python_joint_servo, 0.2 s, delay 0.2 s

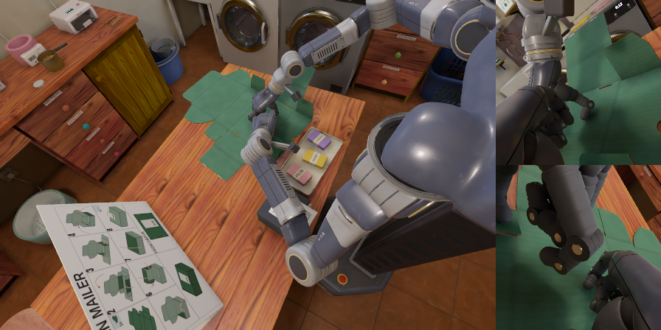R joints 24 72 -109 72 84 -31 -10, 530 -8 819, 0 -1 -100, 52 86 -1, 30, tips 16 16 107, 16 79 107, 6 44 74, -10 40 66, -22 39 60. L joints 70 25 -90 98 67 -50 -48, 456 43 860, 21 -34 -92, -48 78 -40, 31, tips 16 -15 107, 16 -79 108, 6 -43 74, -10 -40 66, -21 -39 60. Torso joints 601. Base. Camera 121 453 1550, 39 -31 -87, -75 -65 -10
right.servo_j([0.427, 1.265, -1.895, 1.265, 1.470, -0.547, -0.176])
right.gripper.move(0.030)
right.move_thumb(0.016, 0.016, 0.107)
right.move_index(0.016, 0.079, 0.107)
right.move_middle(0.006, 0.044, 0.074)
right.move_ring(-0.010, 0.040, 0.066)
right.move_little(-0.022, 0.039, 0.060)
left.servo_j([1.222, 0.442, -1.577, 1.709, 1.161, -0.865, -0.844])
left.gripper.move(0.031)
left.move_thumb(0.016, -0.015, 0.107)
left.move_index(0.016, -0.079, 0.108)
left.move_middle(0.006, -0.043, 0.074)
left.move_ring(-0.010, -0.040, 0.066)
left.move_little(-0.021, -0.039, 0.060)
torso.move(0.601)
base.move(0.000, 0.000, 0.000)

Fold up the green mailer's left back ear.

right.servo_j([0.422, 1.252, -1.896, 1.246, 1.479, -0.545, -0.197])
right.gripper.move(0.033)
right.move_thumb(0.015, 0.016, 0.108)
right.move_index(0.015, 0.083, 0.110)
right.move_middle(0.006, 0.044, 0.075)
right.move_ring(-0.010, 0.040, 0.067)
right.move_little(-0.021, 0.039, 0.059)
left.servo_j([0.971, 0.693, -1.330, 1.578, 1.326, -0.929, -0.781])
left.gripper.move(0.030)
left.move_thumb(0.016, -0.016, 0.107)
left.move_index(0.016, -0.078, 0.107)
left.move_ring(-0.010, -0.040, 0.065)
torso.move(0.599)
